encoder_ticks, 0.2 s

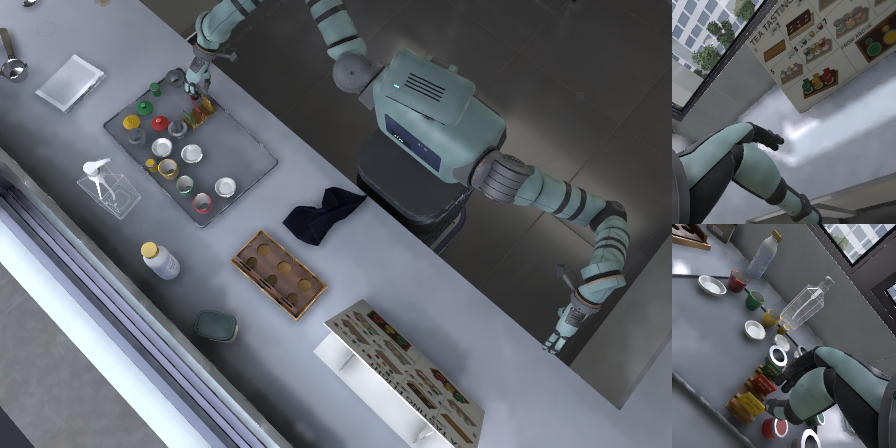R joints 71 135 -85 109 138 -36 -12, 371 -572 100, 1 0 -100, 100 -4 1, 19, tips 13 23 104, 18 55 105, 3 55 105. L joints -35 57 80 124 117 -109 48, 253 562 145, 0 -1 -100, -94 -34 0, 81, tips 13 10 103, 18 -89 104, 3 -89 105. Torso joints 170. Base. Camera 781 306 1479, -26 -22 -94, -68 73 2
2860,3586,1079,3288,3618,1641,1913,19,13,23,104,18,55,105,3,55,105,1651,2697,2959,3453,3383,809,2592,81,13,10,103,18,-89,104,3,-89,105,170,0,0,2048

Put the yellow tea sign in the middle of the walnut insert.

2875,3587,1060,3260,3644,1618,1886,19,12,23,104,18,55,105,3,55,105,1651,2697,2959,3453,3383,809,2592,81,13,10,103,18,-89,104,3,-89,105,170,0,0,2048
